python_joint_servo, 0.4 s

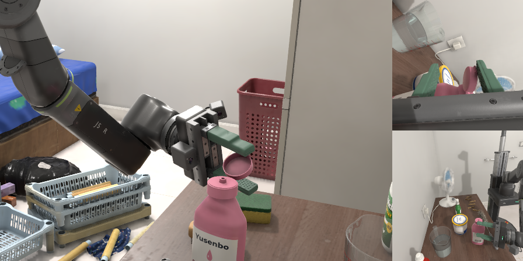R joints 22 74 58 -83 94 58, 579 -453 194, -48 -87 -4, -25 9 96, 57. Torso joints 450. Camera -137 -612 496, 90 30 -32, 33 -94 5
arm.servo_j([0.378, 1.291, 1.019, -1.453, 1.634, 1.017])
arm.gripper.move(0.057)
torso.move(0.450)

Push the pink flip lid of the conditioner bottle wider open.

arm.servo_j([0.262, 1.249, 1.037, -1.379, 1.721, 1.011])
arm.gripper.move(0.093)
